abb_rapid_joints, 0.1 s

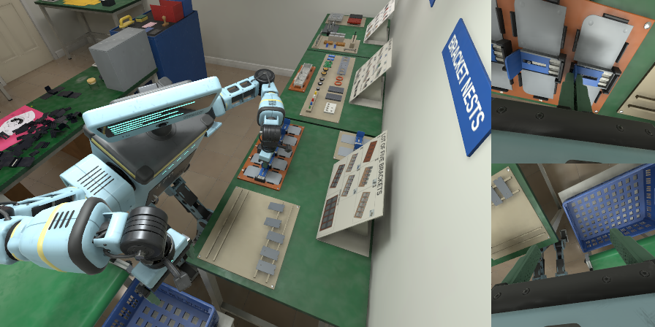R joints 7 134 40 102 130 -89 35, 455 -316 311, 1 0 -100, 1 -100 0, 110. L joints 134 72 -112 133 -89 86 70, 352 320 49, -11 4 -99, 17 -98 -6, 1. Torso joints 364. Base. Camera 729 -397 923, -39 56 -73, 84 54 -3
T_ROB_R: MoveAbsJ [6.6,134.2,40.1,101.9,130.0,-88.7,35.1], vmax, fine, tool0;
T_ROB_R: g_MoveTo 110.0;
T_ROB_L: MoveAbsJ [133.7,72.3,-111.9,133.1,-88.8,85.6,69.9], vmax, fine, tool0;
T_ROB_L: g_MoveTo 1.5;
Set_torso [363.7];
Set_base [0.0,0.0,0.0];

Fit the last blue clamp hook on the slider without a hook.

T_ROB_L: MoveAbsJ [133.4,73.4,-111.8,134.0,-90.3,84.5,69.9], vmax, fine, tool0;
T_ROB_L: g_MoveTo 0.5;
Set_base [0.1,0.0,0.0];
